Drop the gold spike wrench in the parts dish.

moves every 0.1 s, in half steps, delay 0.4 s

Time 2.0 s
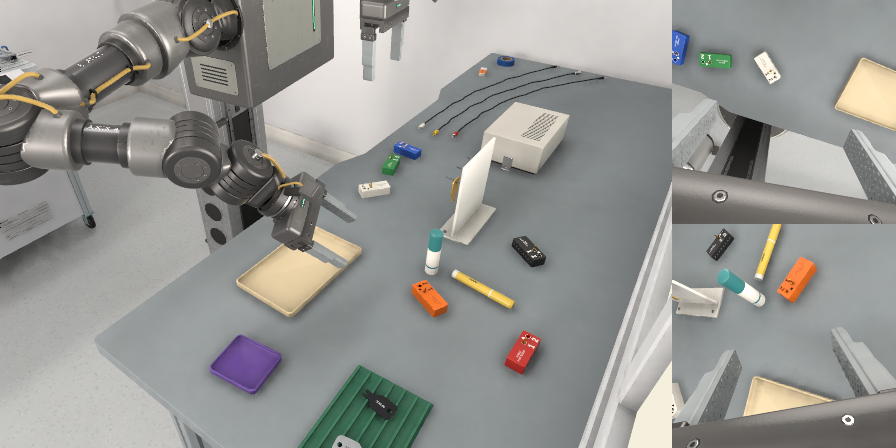C538 R505633407575566509482533407078e391574390 L520587479500600500450500413110e538498539

R567502584484518491494
R564498582482520495500e635604545
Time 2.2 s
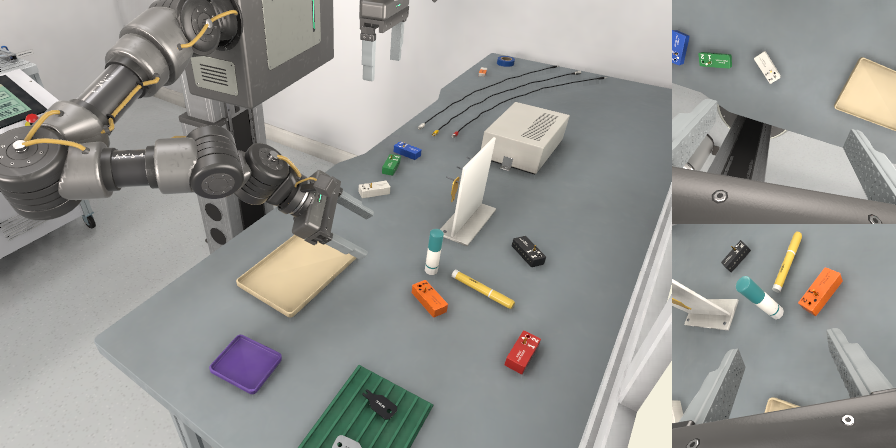C538 R513636415580560505483531406072e395589391 L520587479500600500450500413110e538498539

R560494580483520497500e656558529
R557488581482522499500e662518519
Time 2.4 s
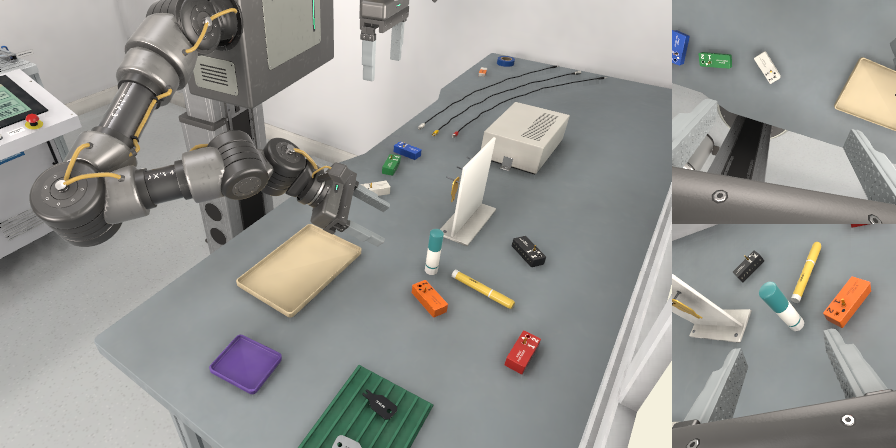C538 R521637424584555498480526406067e404604394 L520587479500600500450500413110e538498539

R555486582480526502500e660524547
R545490579481528505500
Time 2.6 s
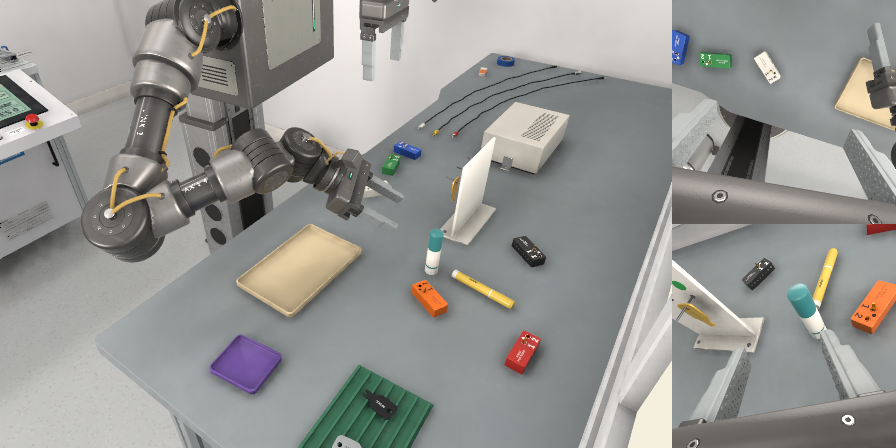C538 R528637433585552489475522406061e415618399 L520587479500600500450500413110e538498539

R536488569484524504500
R528488555486520504500
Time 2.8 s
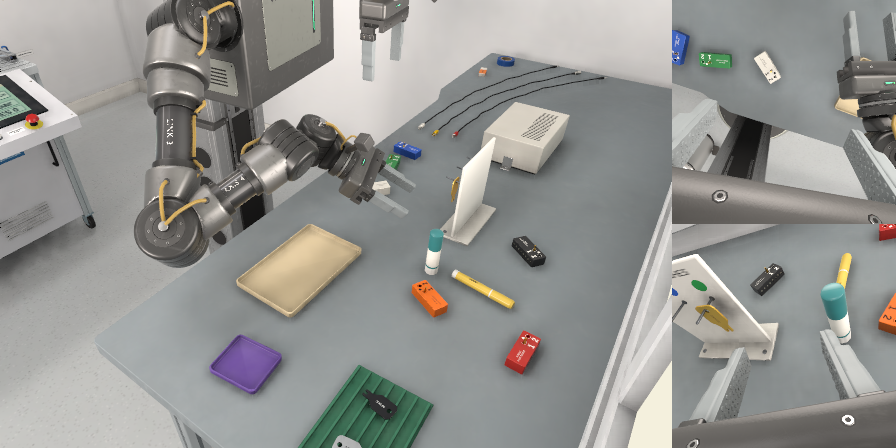C538 R534636441584550480468516407061e431625402 L520587479500600500450500413110e538498539

R519492539491516504500
R511494525495510501500
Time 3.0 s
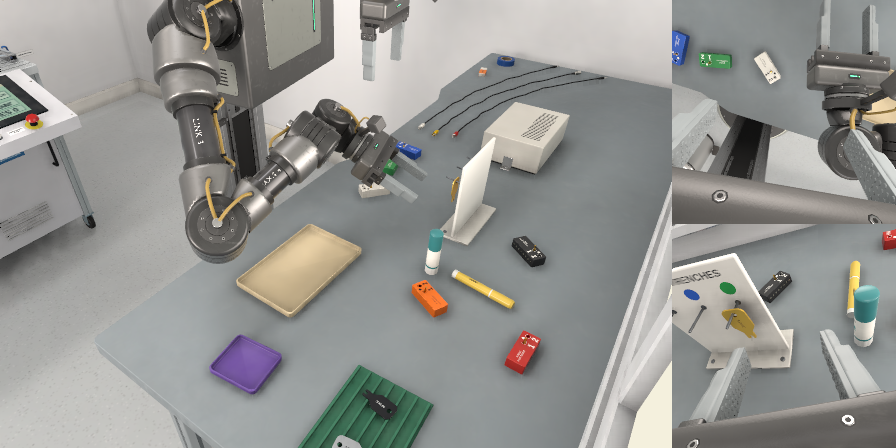C538 R540634450581549468459509409061e448627406 L520587479500600500450500413110e538498539

hold
hold
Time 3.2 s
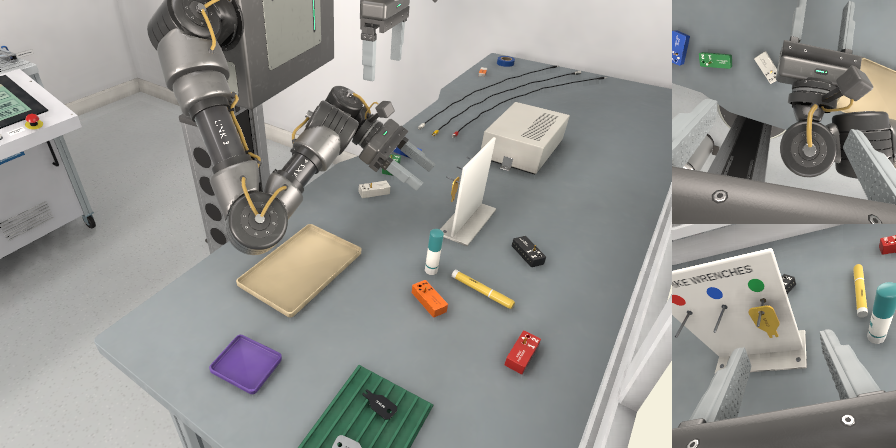C538 R543633457578548459452504413061e462632417 L520587479500600500450500413110e538498539

hold
hold
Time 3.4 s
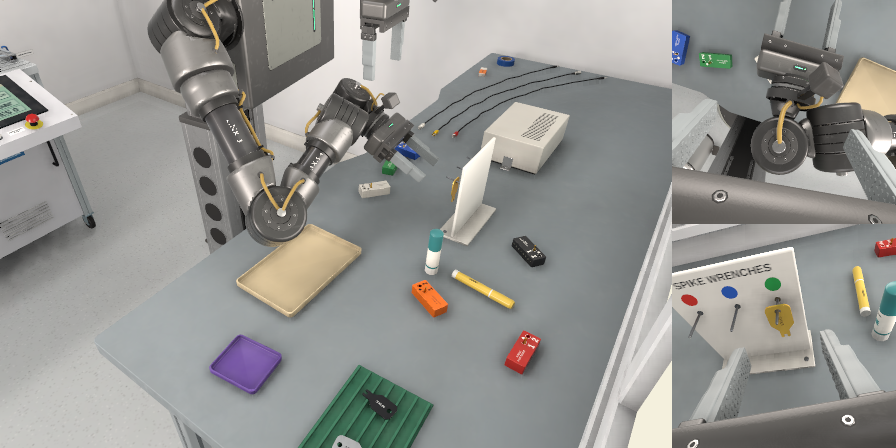C538 R545632461575548454447501415061e470634424 L520587479500600500450500413110e538498539

R509504496500502500483
R520510489
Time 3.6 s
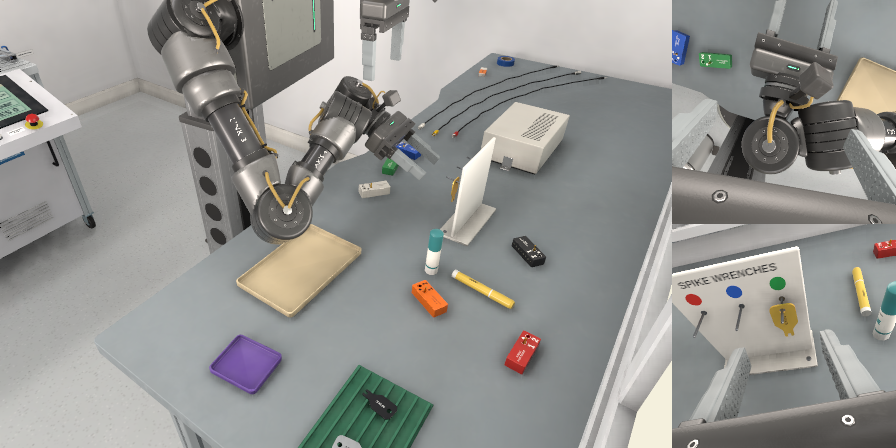C538 R545632461574547453446500416061e472634426 L520587479500600500450500413110e538498539

R529514482500504500500
R532514477500508500500
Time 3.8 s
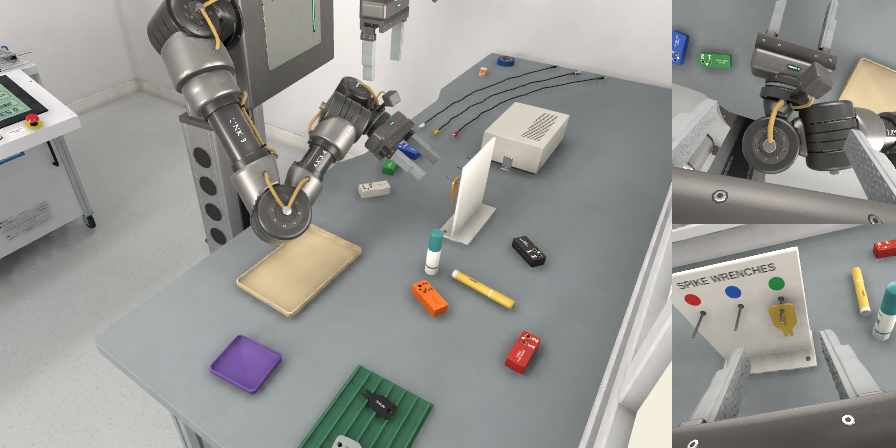C538 R545632461574547453446500416061e472634426 L520587479500600500450500413110e538498539

R534516476
R534516476502504501500
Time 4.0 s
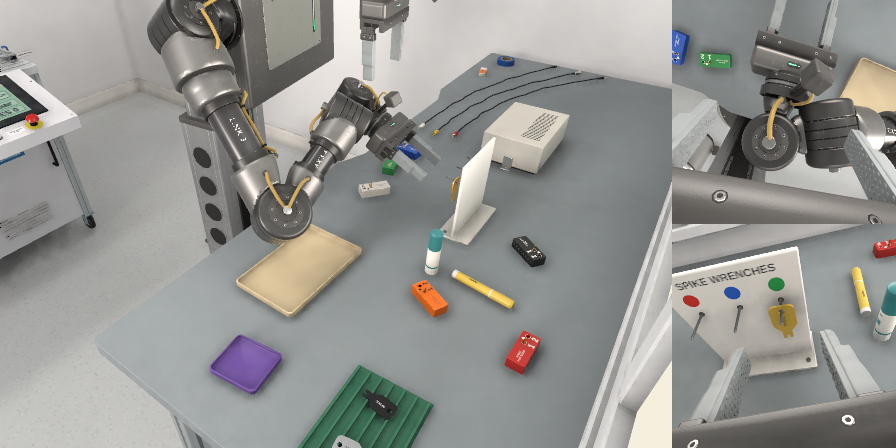C538 R547633461574547452446500416061e472634426 L520587479500600500450500413110e538498539

R530514480
R522510485500502500500
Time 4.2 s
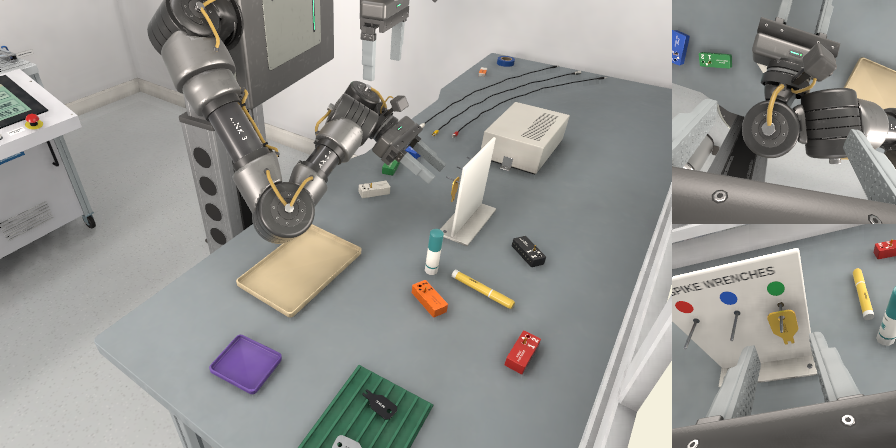C538 R550634458573547451444500417044e473632425 L520587479500600500450500413110e538498539

R514506487
R509504492
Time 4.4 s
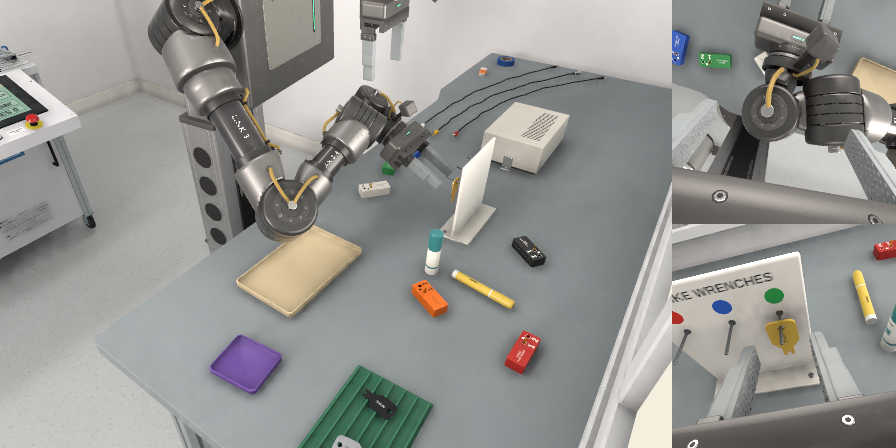C538 R554636456572547449442500418044e475631424 L520587479500600500450500413110e538498539

hold
hold
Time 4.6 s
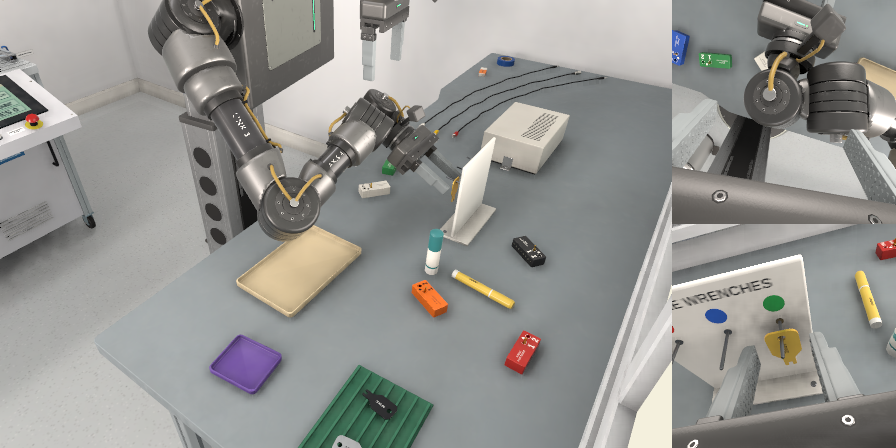C538 R557637454571548449442500419044e476629423 L520587479500600500450500413110e538498539

R499498502500500500460
R500500500500500500460
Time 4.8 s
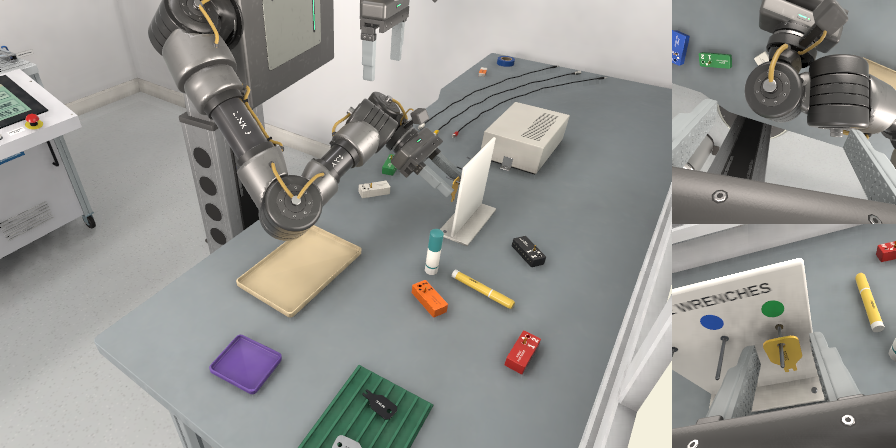C538 R558638453571547448441500419044e477628422 L520587479500600500450500413110e538498539

R502500501500500500460
R500500500500500500467
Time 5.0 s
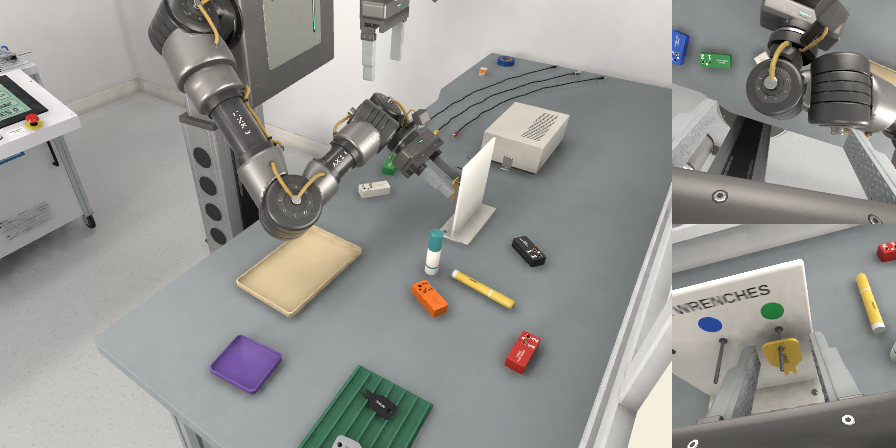C538 R559638452571547448441500419044e477627421 L520587479500600500450500413110e538498539

hold
hold
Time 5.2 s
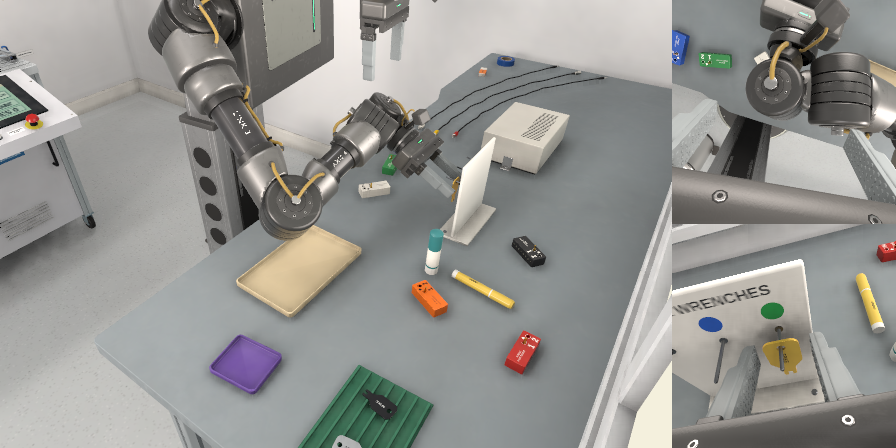C538 R558638453571547448441500419040e477627422 L520587479500600500450500413110e538498539

hold
hold
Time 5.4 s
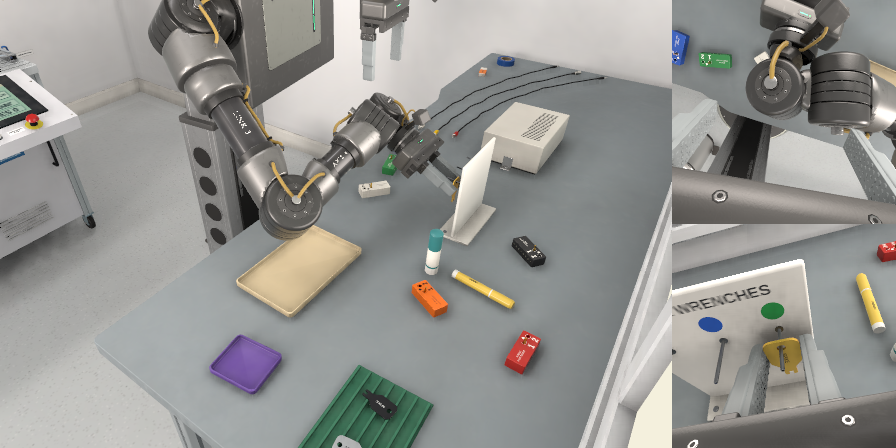C538 R559638453571547448441500419027e477627422 L520587479500600500450500413110e538498539

R495496504
R491494508
R483496513
R479498516
R476498518
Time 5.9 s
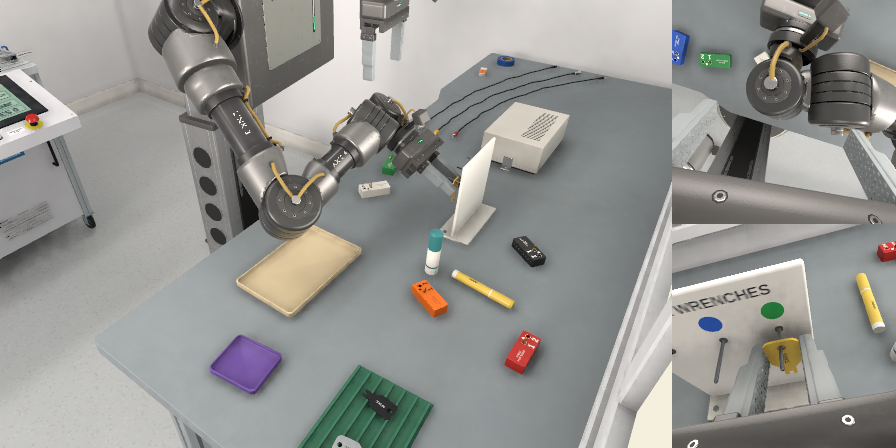C538 R559638452571547448441500419027e477627422 L520587479500600500450500413110e538498539

R476496518
R477496517
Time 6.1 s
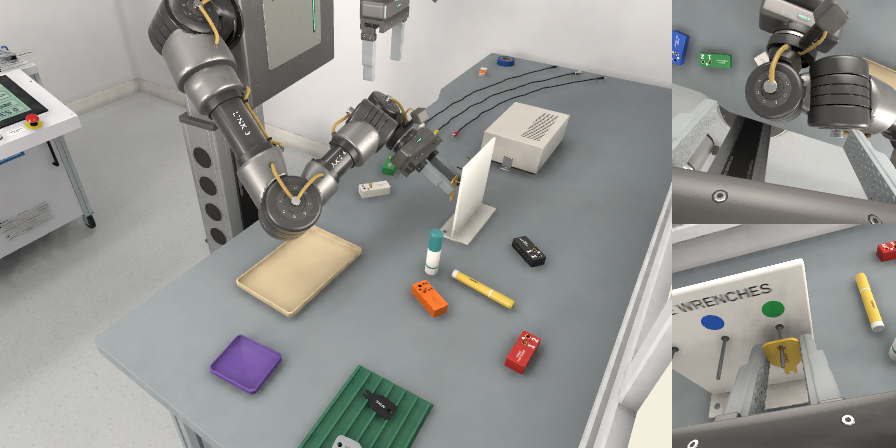C538 R558637453571548449441500419027e476628422 L520587479500600500450500413110e538498539

R478498515
R476500505502496501500
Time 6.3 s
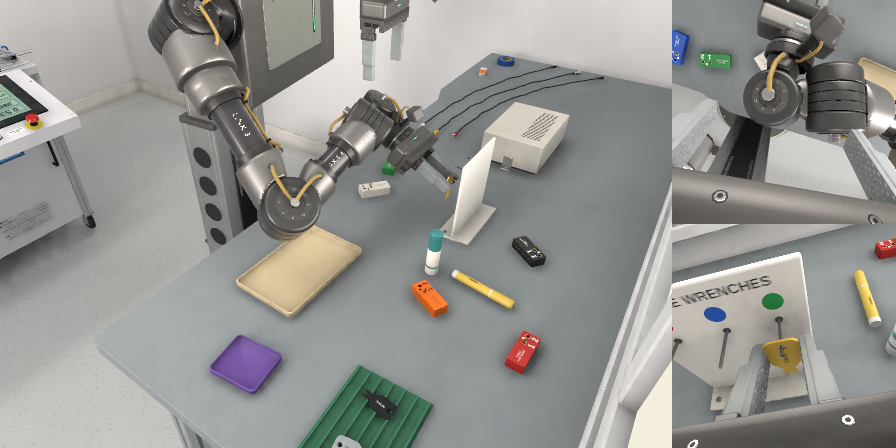C538 R555637455571547449441500419027e476629423 L520587479500600500450500413110e538498539

R474504490503490499500
R468508468508484498500
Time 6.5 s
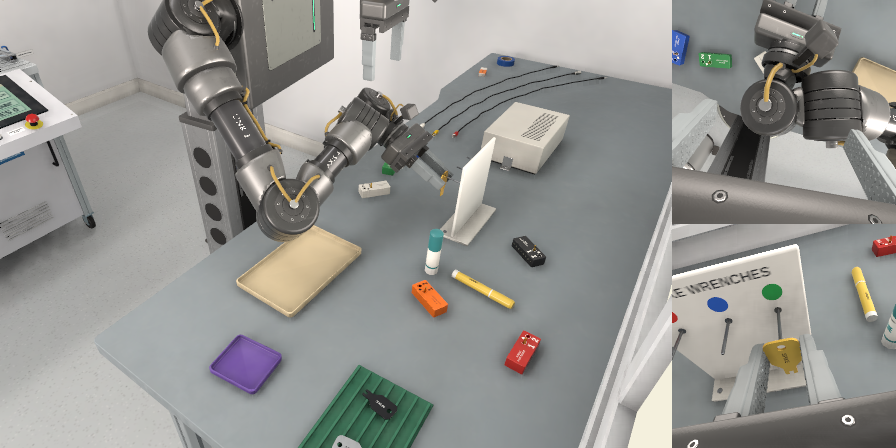C538 R553637457571547449441500419027e475631424 L520587479500600500450500413110e538498539

R460512449511480497500
R448514434513476501500
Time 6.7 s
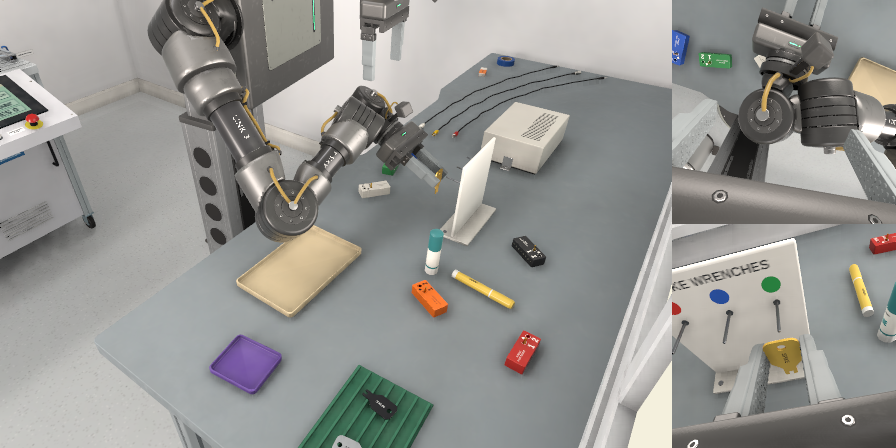C538 R550637458571547449441500419027e474632425 L520587479500600500450500413110e538498539

R444512429514476503500
R456508445511482504500e389452432
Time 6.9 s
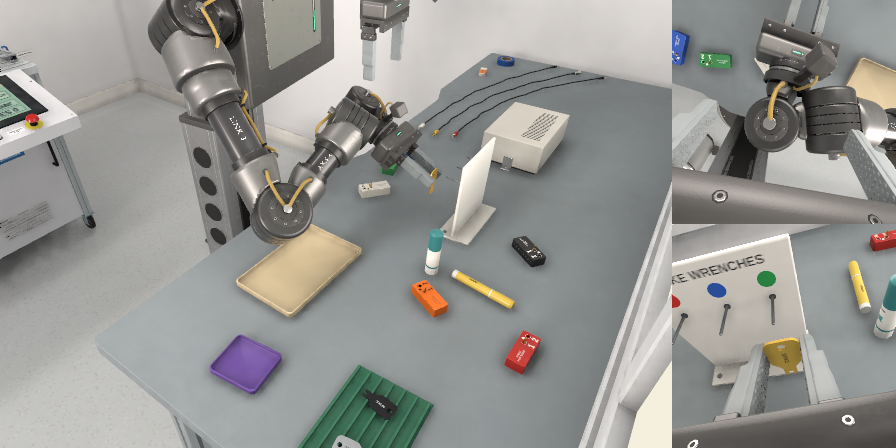C538 R548637458573548451444501417027e471632423 L520587479500600500450500413110e538498539

R475502467505490503500e432456454
R489498487503492502500e473440455
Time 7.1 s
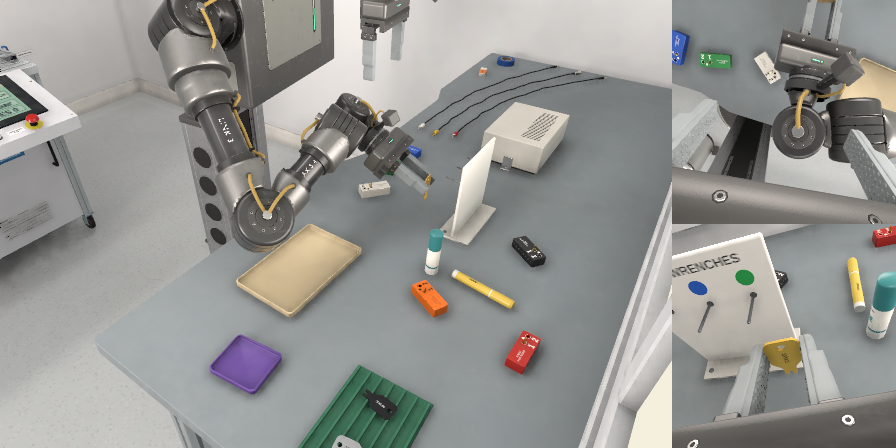C538 R544638453577549459450505414027e462630415 L520587479500600500450500413110e538498539

R488500484503494502500e492412445
R489498482503496502500e512388442
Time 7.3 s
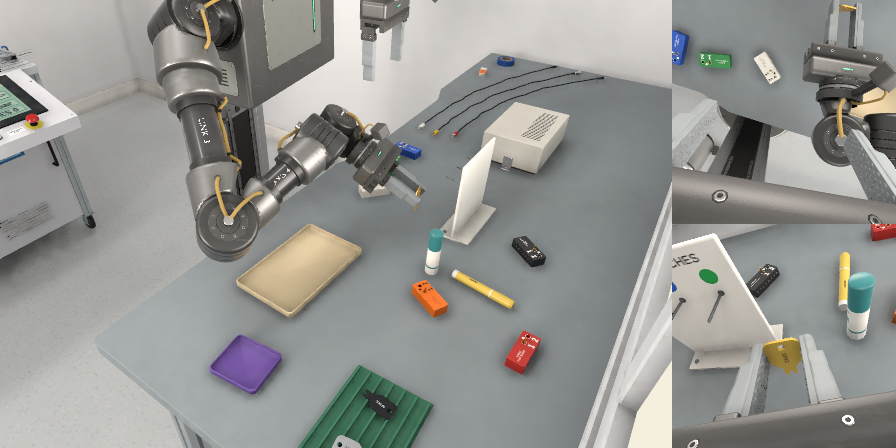C538 R538640445579552468458509410027e448626405 L520587479500600500450500413110e538498539

R484504479502496504500e526372446
R481504473502498504500e521380459
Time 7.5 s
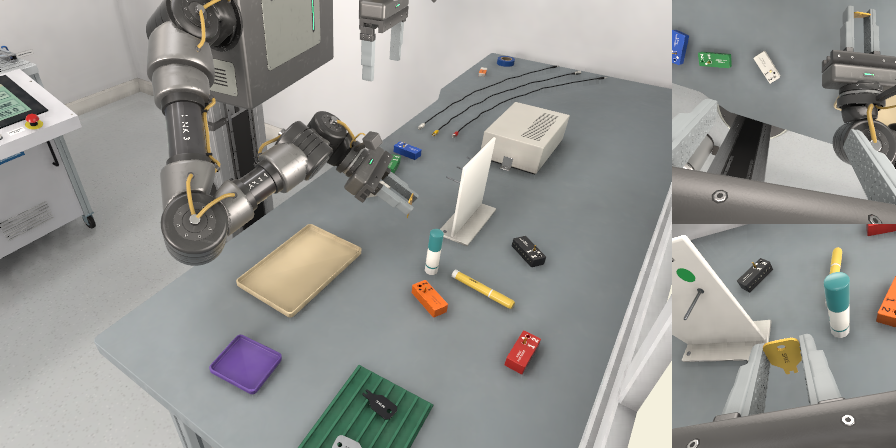C538 R534640441580554473461511408027e440621400 L520587478500600500450500413110e538498539

R478506474504498505500e507406472
R474506469505496507500e494408478
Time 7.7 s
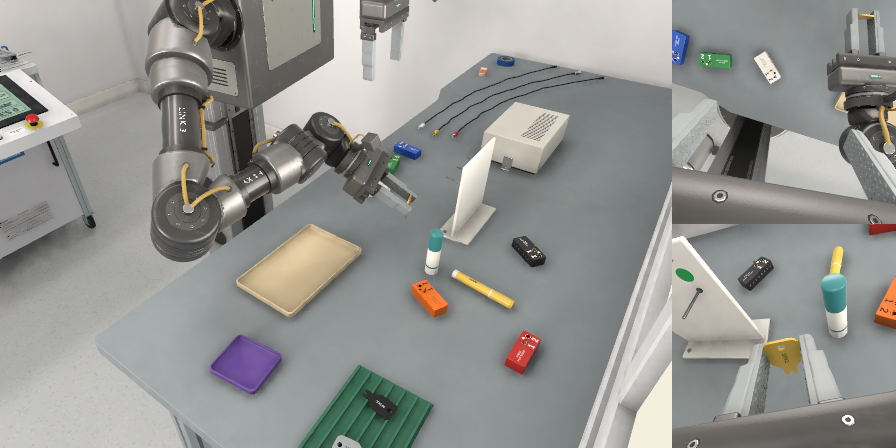C538 R534640440580555475464511408027e440612394 L520587479500600500450500413110e538498539

R461508455506494513500
R451508437508494518500
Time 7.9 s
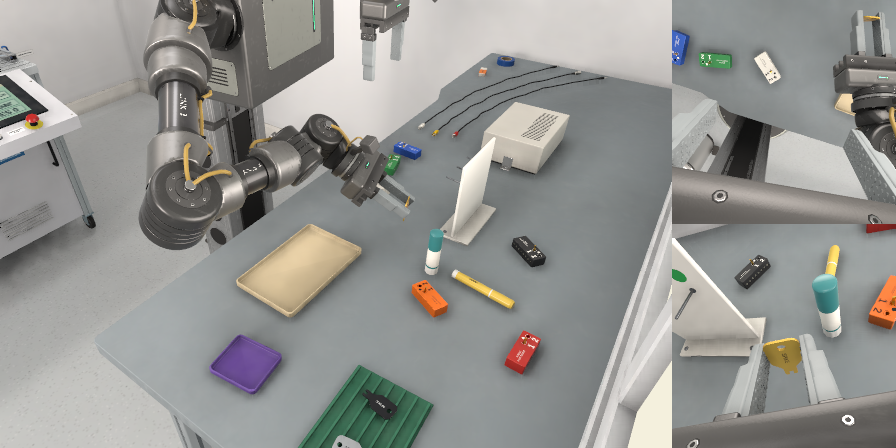C538 R532640438580555477465512407027e442599389 L520587479500600500450500413110e538498539

R439508426509496524500
R432506417509498528500
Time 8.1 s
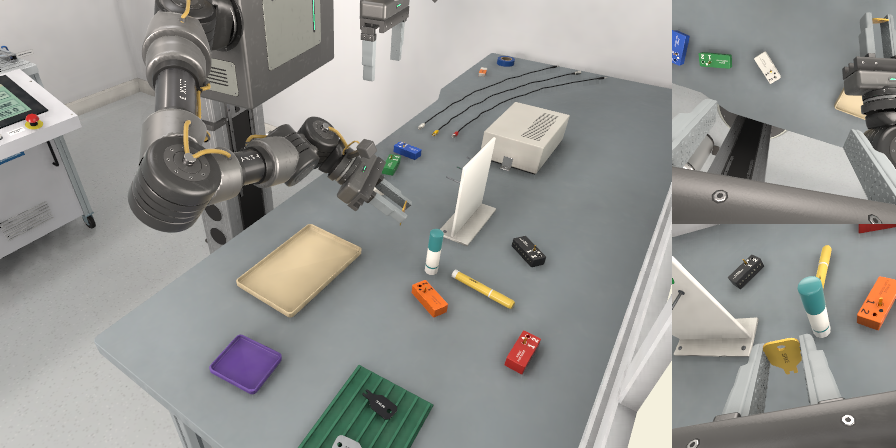C538 R530640435580557478465513407027e443589385 L520587479500600500450500413110e538498539

R425506413508502534500
R422504414508504539500
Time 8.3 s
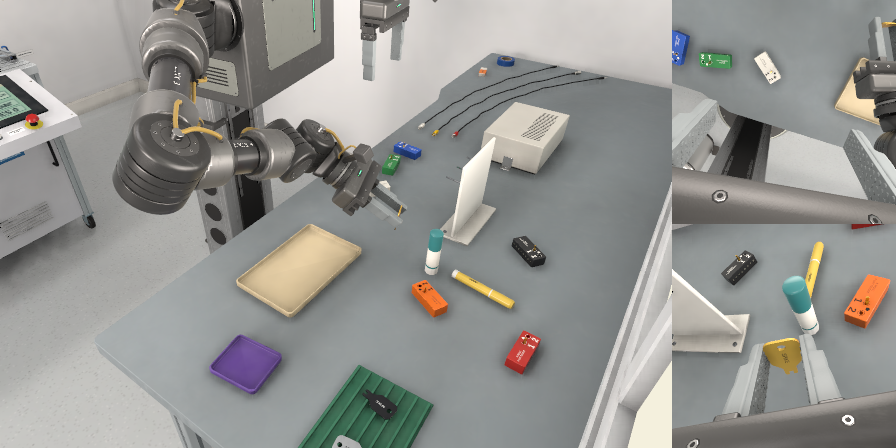C538 R527640430578560481467514407027e440579383 L520587479500600500450500413110e538498539

R422504414507506541500
R423506417507506541500
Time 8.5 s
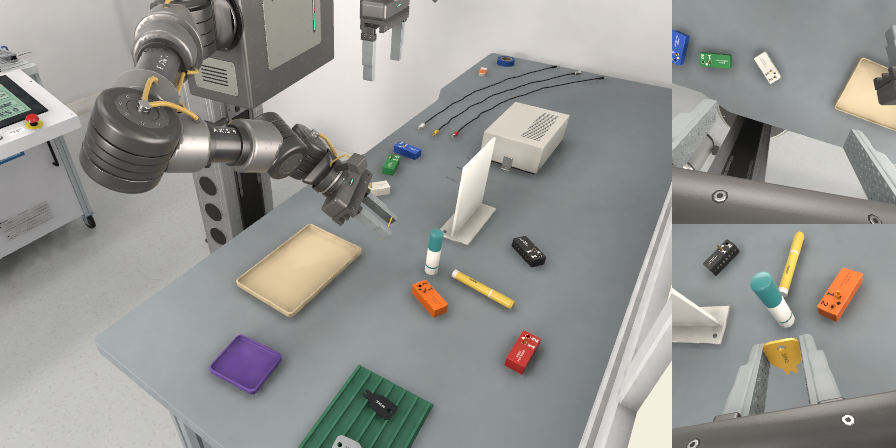C538 R521641423573566485468514406027e432570382 L520587479500600500450500413110e538498539

R421508420508504539500
R417508423506504538500
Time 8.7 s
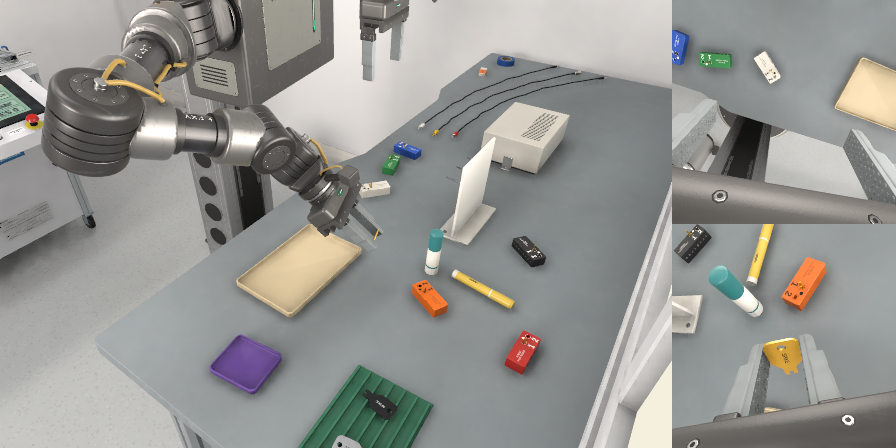C538 R513642414566574487466514407027e423564382 L520587479500600500450500413110e538498539

R415508424506504538500
R412510424508504539500
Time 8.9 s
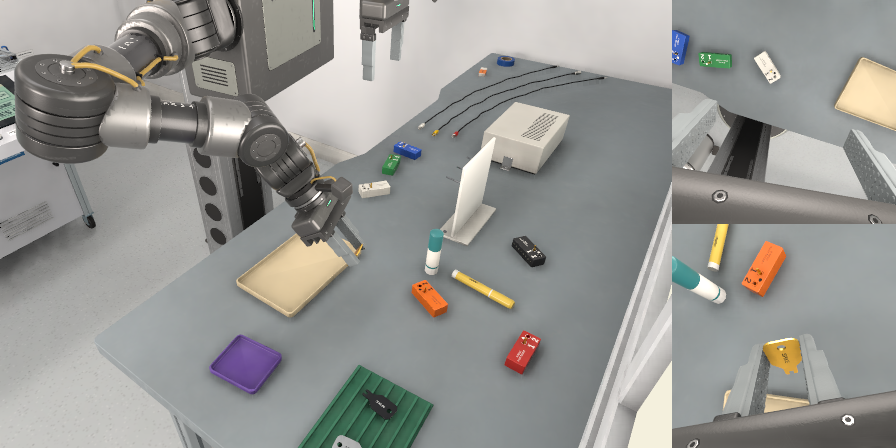C538 R505642405554583488463511408027e417561383 L520587479500600500450500413110e538498539

R411512426509502537500
R412514429508500534500
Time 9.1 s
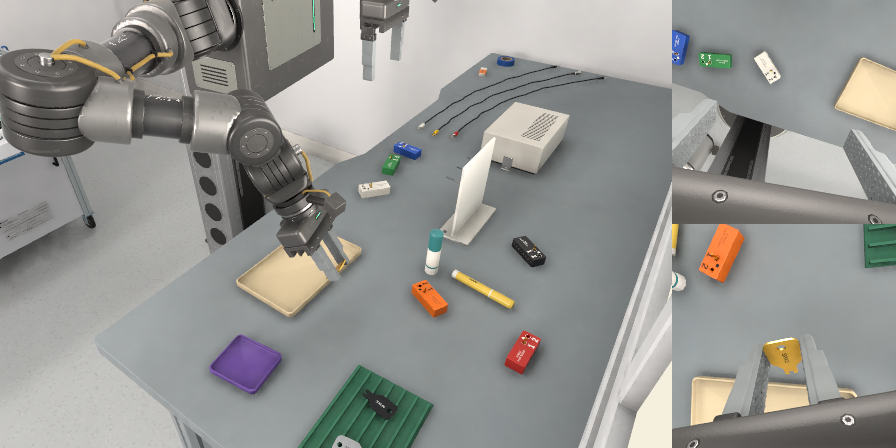C538 R497643396542590490460509409027e413560383 L520587479500600500450500413110e538498539

R422514439508500530500
R432512450507498525500
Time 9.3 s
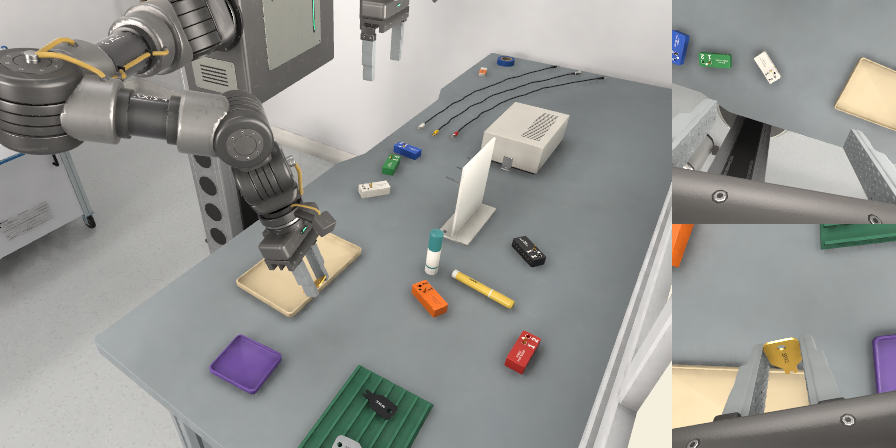C538 R487644388529595492457506410027e410560384 L520587479500600500450500413110e538498539

R450510462504498516500
R465508473503498511500
